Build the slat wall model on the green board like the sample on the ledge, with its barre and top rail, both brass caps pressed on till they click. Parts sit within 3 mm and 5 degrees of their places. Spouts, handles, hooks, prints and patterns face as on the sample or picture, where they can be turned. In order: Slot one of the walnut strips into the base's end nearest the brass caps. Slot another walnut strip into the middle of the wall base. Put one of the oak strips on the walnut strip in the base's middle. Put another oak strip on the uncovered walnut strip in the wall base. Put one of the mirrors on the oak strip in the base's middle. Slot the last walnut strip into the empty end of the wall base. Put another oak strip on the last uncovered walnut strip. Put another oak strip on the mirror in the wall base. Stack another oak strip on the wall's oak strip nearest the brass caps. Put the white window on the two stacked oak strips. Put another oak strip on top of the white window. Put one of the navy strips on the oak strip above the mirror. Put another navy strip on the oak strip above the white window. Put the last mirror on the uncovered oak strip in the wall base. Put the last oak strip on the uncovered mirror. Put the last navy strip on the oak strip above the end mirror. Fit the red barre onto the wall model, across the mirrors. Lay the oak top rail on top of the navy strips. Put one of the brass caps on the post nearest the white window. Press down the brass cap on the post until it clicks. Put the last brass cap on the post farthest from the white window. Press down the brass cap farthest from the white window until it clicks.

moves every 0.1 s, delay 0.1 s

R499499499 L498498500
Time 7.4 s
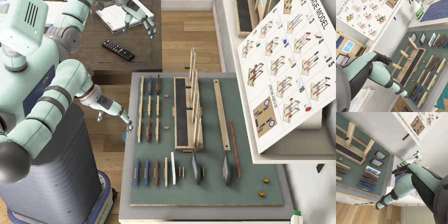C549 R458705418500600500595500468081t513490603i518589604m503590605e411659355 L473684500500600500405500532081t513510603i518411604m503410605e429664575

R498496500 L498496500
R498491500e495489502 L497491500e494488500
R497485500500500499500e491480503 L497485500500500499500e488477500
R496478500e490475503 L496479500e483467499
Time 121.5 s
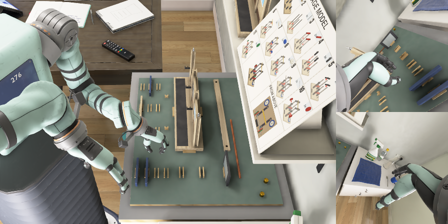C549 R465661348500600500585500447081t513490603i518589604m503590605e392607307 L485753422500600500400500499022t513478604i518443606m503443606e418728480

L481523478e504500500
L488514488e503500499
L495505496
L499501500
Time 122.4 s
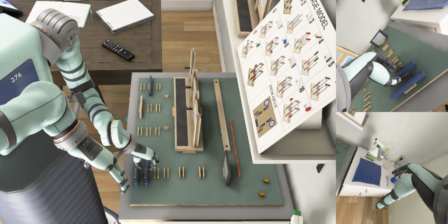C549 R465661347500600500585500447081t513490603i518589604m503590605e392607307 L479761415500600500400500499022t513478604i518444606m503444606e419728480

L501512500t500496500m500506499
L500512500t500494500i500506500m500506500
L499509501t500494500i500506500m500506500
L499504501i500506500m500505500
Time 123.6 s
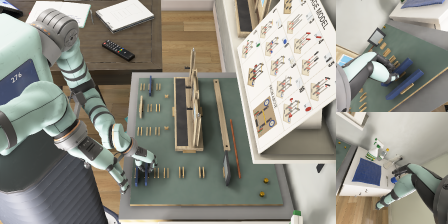C549 R465661347500600500585500447081t513490603i518589604m503590605e392607307 L480763415500600500400500499003t513469604i517454606m504453605e419728480

L512475522501501500500e505497511
L518473530e509496516
L521473535501500500500e509495517
L522473538502499500500e509494517
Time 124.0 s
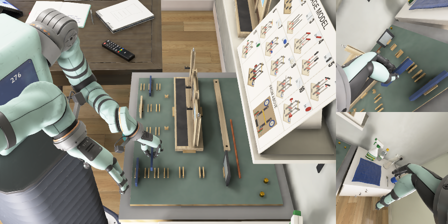C549 R465661347500600500585500447081t513490603i518589604m503590605e392607307 L487752427500600501400500500003t513469604i517454606m504453605e422727487

L522473539e510493517
L522473538502500500500e511492518
L522474537e513492517
L522474537502500499500e514491517
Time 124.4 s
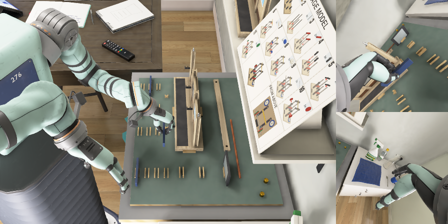C549 R465661348500600500585500447081t513490603i518589604m503590605e392607307 L497740444499600503400499500003t513469604i517454606m504453605e427723494

L522474538e514490517
L522473538e515488518
L522473537501500500500e516486518
L522473538502500500500
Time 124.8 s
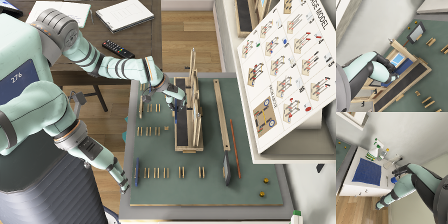C549 R465661348500600500585500447081t513490603i518589604m503590605e392607307 L508729461500600504400500500003t513469604i517454606m504453605e434718503

L521473538
L522474537502500499500
L522476537
L521481534
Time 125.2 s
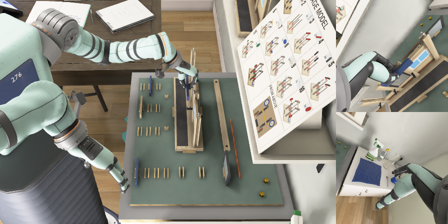C549 R465661348500600500585500447081t513490603i518589604m503590605e392607307 L518719478500600506400500501003t513469604i517454606m504453605e440710510

L517486528501500500500
L510492517
L503497507
L500499501
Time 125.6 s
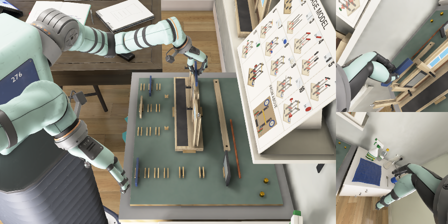C549 R465661348500600500585500447081t513490603i518589604m503590605e392607307 L524716486500600507400500501003t513469604i517454606m504453605e443706513

hold
hold
hold
L498506499500499500500
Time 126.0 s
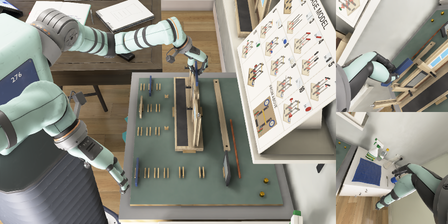C549 R465661348500600500585500447081t513490603i518589604m503590605e392607307 L524716486500600507400500501003t513469604i517454606m504453605e443707513

L498513499
L498512499
L498508499t502488496
L499505498
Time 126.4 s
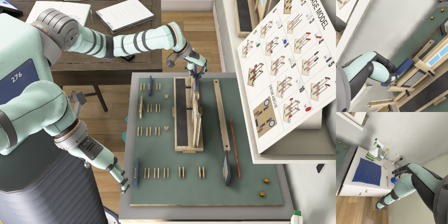C549 R465661348500600500585500447081t513490603i518589604m503590605e392607307 L524721486500600507400500500003t513469604i517454606m504453605e440709512

L499504498
L499504499498500500500
L499504500497500500500e497505496
L498505501496500500500
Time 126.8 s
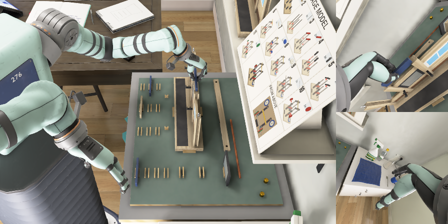C549 R465661348500600500585500447081t513490603i518589604m503590605e392607307 L524724486499600504400499500003t513469604i517454605m504453605e439710510

L498506501495500500500
L499505501
L499504500
L498503500
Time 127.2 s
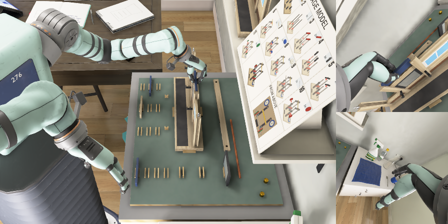C549 R465661348500600500585500447081t513490603i518589604m503590605e392607307 L524727486499600500400499500003t513469604i517454605m504453605e438711510

L498501500
L499500499
hold
hold
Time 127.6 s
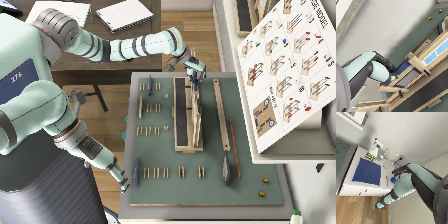C549 R465661348500600500585500447081t513490603i518589604m503590605e392607307 L524728486499600500400499500003t513469604i517454605m504453605e437712510

L498498500t501490497i500507497m500504498
L498499500t500497499i500502499m500501499
Lt500501500i500499500m500499500
L499498500t500501500i500499500m500499500
L499496500t500502500i500498500m500498500
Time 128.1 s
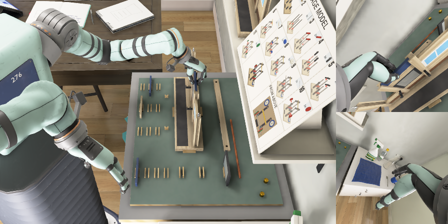C549 R465661348500600500585500447081t513490603i518589604m503590605e392607307 L524728486499600500400499500006t513471604i518453606m504452605e437712510

L499494500t500502500i500498500m500497500
L498487499t500506500i500493500m500494500
L497480497t500506500i500492500m500492500
L488481489
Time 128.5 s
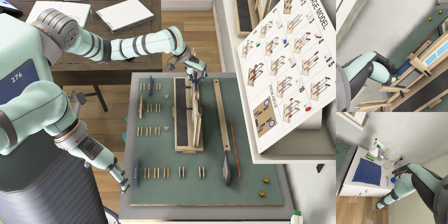C549 R465661348500600500585500447081t513490603i518589604m503590605e392607307 L524724486499600500400499500014t513474604i518449606m504448605e439710511

L479487480
L471498470
L467508464e484514488
L468515461
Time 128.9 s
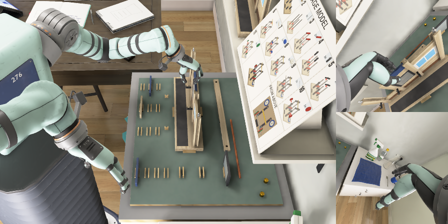C549 R465661348500600500585500447081t513490603i518589604m503590605e392607307 L514722476500600500400500500022t513478604i518444606m504443605e434713509

L470520461m499500500
L471522461
L472522461
L473522461
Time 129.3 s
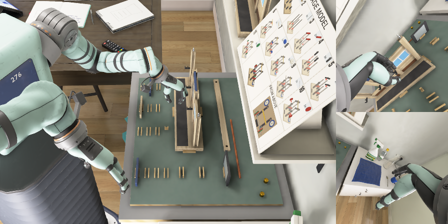C549 R465661348500600500585500447081t513490603i518589604m503590605e392607307 L501731459500600500400500500022t513478604i518444606m503443605e426720501

L473523461
L472523461
L472523462500500500500
L473522462e487507484
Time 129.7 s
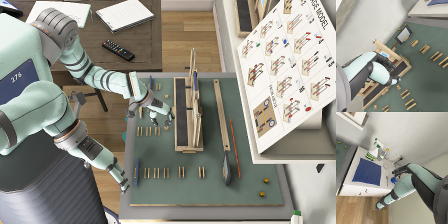C549 R465661348500600500585500447081t513490603i518589604m503590605e392607307 L489742442500600500400500500022t513478604i518444606m503443605e418725491

L473523462e490506484
L473523462499500500500e490506483
L473523463e490505482
L476523467e493503484
